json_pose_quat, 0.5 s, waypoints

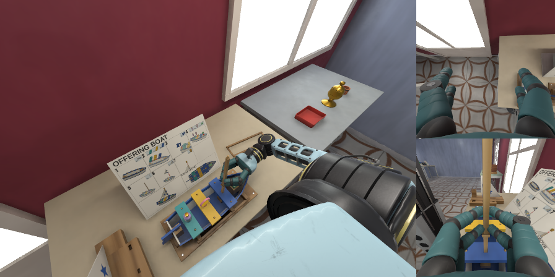R 295 -256 204, -2 98 -19, 100 2 2, 3, tips 19 -9 131, 19 11 131, -19 10 131, -19 -9 131. L 401 448 493, 44 14 -89, 5 -99 -13, 112, tips 19 64 131, 19 -64 131, -19 -64 131, -19 64 131. Base. Camera 114 -45 757, 52 -38 -76, -59 -81 0
{"right": {"position": [0.295, -0.256, 0.204], "rotation": [0.448, -0.534, -0.557, -0.451], "gripper": 0.003, "thumb": [0.019, -0.009, 0.131], "index": [0.019, 0.011, 0.131], "middle": [-0.019, 0.010, 0.131], "ring": [-0.019, -0.009, 0.131]}, "left": {"position": [0.401, 0.448, 0.493], "rotation": [0.070, -0.971, -0.010, -0.228], "gripper": 0.112, "thumb": [0.019, 0.064, 0.131], "index": [0.019, -0.064, 0.131], "middle": [-0.019, -0.064, 0.131], "ring": [-0.019, 0.064, 0.131]}, "base": [0.000, 0.000, 0.000]}

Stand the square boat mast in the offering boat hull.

{"right": {"position": [0.307, -0.321, 0.220], "rotation": [0.396, -0.580, -0.569, -0.427], "gripper": 0.025, "thumb": [0.019, -0.020, 0.130], "index": [0.019, 0.022, 0.131], "middle": [-0.019, 0.020, 0.131], "ring": [-0.019, -0.019, 0.130]}, "left": {"position": [0.411, 0.389, 0.396], "rotation": [0.123, -0.915, -0.321, -0.211], "gripper": 0.069, "thumb": [0.019, 0.041, 0.131], "index": [0.019, -0.042, 0.131], "middle": [-0.019, -0.042, 0.131], "ring": [-0.019, 0.042, 0.131]}}
